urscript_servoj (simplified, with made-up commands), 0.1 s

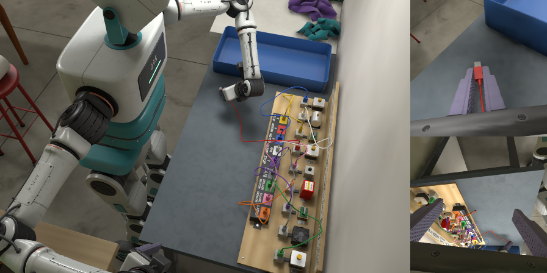R joints 126 102 -113 96 118 -93 -71, 354 -459 221, 19 54 -82, -94 34 0, 128. L joints 86 37 -123 99 95 -98 17, 294 325 17, -49 51 -71, 72 70 0, 15. Torso joints 398. Base. Camera 485 -726 1124, -15 58 -80, 97 26 1
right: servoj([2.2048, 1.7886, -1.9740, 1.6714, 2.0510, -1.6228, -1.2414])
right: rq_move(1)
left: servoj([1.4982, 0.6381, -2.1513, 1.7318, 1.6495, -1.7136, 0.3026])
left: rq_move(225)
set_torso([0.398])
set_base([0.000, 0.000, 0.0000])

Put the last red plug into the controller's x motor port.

right: servoj([2.2047, 1.7874, -1.9744, 1.6709, 2.0514, -1.6225, -1.2409])
right: rq_move(0)
left: servoj([1.4962, 0.6344, -2.1518, 1.7254, 1.6487, -1.7139, 0.3006])
left: rq_move(255)
